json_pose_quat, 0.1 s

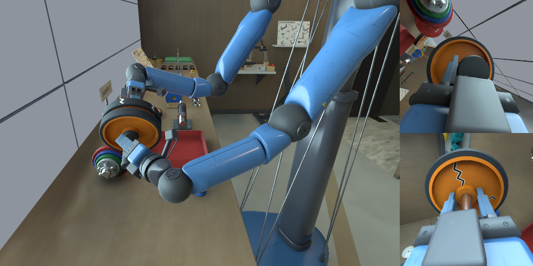R 634 -61 243, 25 88 -40, 16 -44 -88, 46. L 668 19 202, 31 -95 5, 58 23 78, 36. Base. Camera 727 637 524, -37 -82 -43, -91 40 2
{"right": {"position": [0.634, -0.061, 0.243], "rotation": [0.527, -0.836, 0.002, -0.151], "gripper": 0.046}, "left": {"position": [0.668, 0.019, 0.202], "rotation": [0.712, 0.609, 0.326, -0.128], "gripper": 0.036}, "base": [0.000, 0.000, 0.000]}

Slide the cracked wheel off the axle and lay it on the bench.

{"right": {"position": [0.626, -0.093, 0.257], "rotation": [0.528, -0.835, 0.001, -0.152], "gripper": 0.036}, "left": {"position": [0.667, 0.019, 0.204], "rotation": [0.713, 0.607, 0.327, -0.128], "gripper": 0.000}}
